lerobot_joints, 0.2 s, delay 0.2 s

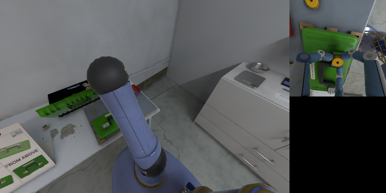R joints -10 23 -37 124 22 39 166, 406 -133 79, 1 0 -100, -88 47 -1, 27, tips 0 -22 132, 19 5 132, -16 16 133. Torso joints 450. Base. Camera -2 96 724, 49 -47 -73, -69 -72 0
{"j1.pos": -10.5, "j2.pos": 22.7, "j3.pos": -36.6, "j4.pos": 124.1, "j5.pos": 22.4, "j6.pos": 38.8, "j7.pos": 166.4, "grip.pos": 19, "thumb_x.pos": 0.0, "thumb_y.pos": -22.3, "thumb_z.pos": 131.9, "index_x.pos": 19.4, "index_y.pos": 5.0, "index_z.pos": 131.5, "middle_x.pos": -16.1, "middle_y.pos": 16.0, "middle_z.pos": 132.6, "t1.pos": 449.7, "forward.pos": 0.0, "left.pos": 0.0, "turn_left.pos": 0.0}

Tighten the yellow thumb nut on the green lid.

{"j1.pos": -10.0, "j2.pos": 21.0, "j3.pos": -38.1, "j4.pos": 120.1, "j5.pos": 19.0, "j6.pos": 44.2, "j7.pos": 147.7, "grip.pos": 27, "thumb_x.pos": 0.0, "thumb_y.pos": -26.6, "thumb_z.pos": 132.9, "index_x.pos": 23.6, "index_y.pos": 11.7, "index_z.pos": 132.0, "middle_x.pos": -23.8, "middle_y.pos": 14.4, "middle_z.pos": 132.5, "t1.pos": 449.4, "forward.pos": 0.0, "left.pos": 0.0, "turn_left.pos": 0.0}
